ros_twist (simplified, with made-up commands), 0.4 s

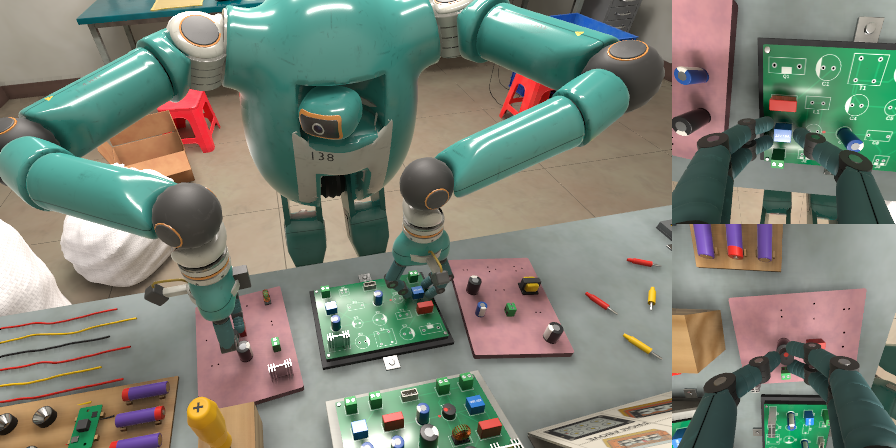R 452 -239 84, -1 -1 -100, -100 -8 1, 5, tips 0 -12 145, 12 10 146, -12 11 146. L 399 74 37, -2 5 -100, 0 -100 -5, 21, tips 0 19 145, 12 -19 146, -12 -19 147. Base. Camera 808 -127 594, -73 11 -67, 19 98 -4

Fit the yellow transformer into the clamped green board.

right_twist: {linear: {x: -0.051, y: 0.276, z: 0.025}, angular: {x: 0.01, y: 0.03, z: -0.08}}
right_gripper: {position: 0.000}
right_thumb: {thumb_x: 0.000, thumb_y: 0.000, thumb_z: 0.000}
right_index: {index_x: 0.000, index_y: 0.000, index_z: 0.000}
right_middle: {middle_x: 0.000, middle_y: 0.000, middle_z: 0.000}
left_twist: {linear: {x: 0.011, y: 0.089, z: 0.066}, angular: {x: -0.01, y: -0.03, z: 0.61}}
left_gripper: {position: 0.025}
left_thumb: {thumb_x: 0.000, thumb_y: 0.006, thumb_z: 0.000}
left_index: {index_x: 0.000, index_y: -0.003, index_z: 0.000}
left_middle: {middle_x: 0.000, middle_y: 0.000, middle_z: 0.000}
cmd_vel: {linear: {x: 0.000, y: 0.000}, angular: {z: 0.000}}
